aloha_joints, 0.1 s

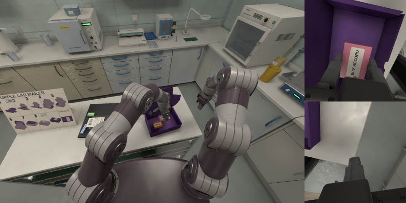R joints 24 32 19 86 0 42 -58, 465 -369 181, 1 0 -100, 56 -83 1, 0. L joints -37 47 16 77 8 34 -44, 450 -125 114, 4 -12 -99, -97 -26 -1, 50. Torso joints 849. Base. Camera 19 -8 820, 63 -4 -77, -7 -100 0
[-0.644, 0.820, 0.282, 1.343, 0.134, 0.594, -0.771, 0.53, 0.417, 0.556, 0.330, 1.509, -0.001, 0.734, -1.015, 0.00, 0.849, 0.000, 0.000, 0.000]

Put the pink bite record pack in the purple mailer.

[-0.675, 0.983, 0.253, 1.191, 0.138, 0.601, -0.758, 0.43, 0.416, 0.555, 0.330, 1.509, 0.000, 0.736, -1.015, 0.00, 0.849, 0.000, 0.000, 0.000]
